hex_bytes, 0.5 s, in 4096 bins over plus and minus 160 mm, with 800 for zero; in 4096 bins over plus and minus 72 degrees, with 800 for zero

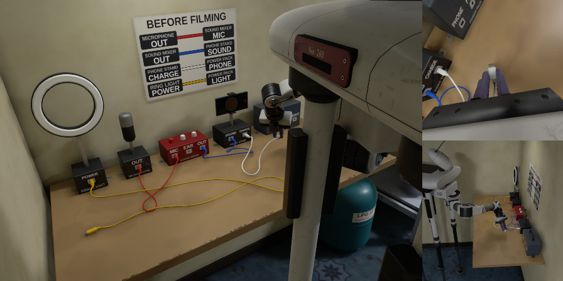R 229 502 1050, 21 86 46, 92 -1 -40, 16. Base. Camera 583, -3 44 90, 100 7 0

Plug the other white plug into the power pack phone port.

C4C970AA6A407F3442F0D800800800
